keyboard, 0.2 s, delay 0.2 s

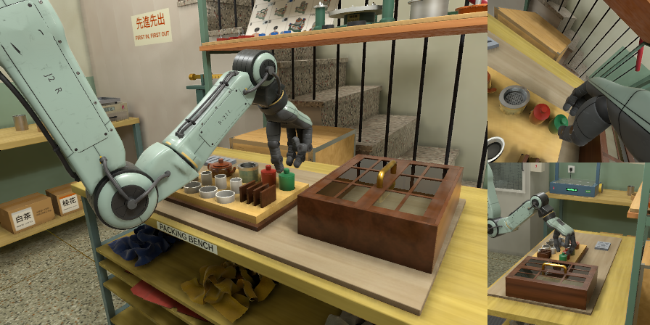R 93 243 781, 0 100 0, 70 0 72, 34, tips 19 30 149, 31 83 150, 8 83 150, -13 49 79. Base. Camera 351, -2 29 96, 100 5 0

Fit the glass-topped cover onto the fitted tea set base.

> r13 x1
